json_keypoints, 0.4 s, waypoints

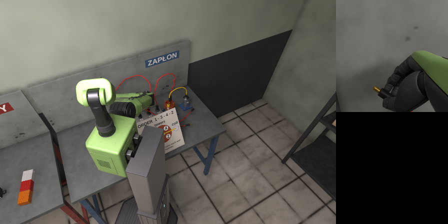R 411 -559 219, -17 -62 -76, 93 -36 8, 9, tips 16 34 125, 23 58 125, 7 58 125, -10 43 56. Base. Camera -330 430 1348, 18 -64 -75, -96 -27 -1
{"arm": {"points": [431.8, -483.8, 310.4, 397.7, -553.4, 217.7, 424.8, -563.8, 220.1], "thumb": [15.7, 33.9, 124.6], "index": [23.3, 58.3, 125.3], "middle": [6.8, 57.6, 124.9], "ring": [-10.1, 42.9, 56.1]}, "base": [0.0, 0.0, 0.000]}

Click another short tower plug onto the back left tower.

{"arm": {"points": [432.2, -482.4, 269.0, 402.5, -554.1, 177.0, 421.1, -561.3, 178.7], "thumb": [17.4, 52.0, 118.6], "index": [22.2, 48.2, 121.6], "middle": [6.1, 50.3, 121.6], "ring": [-10.1, 43.0, 56.1]}}
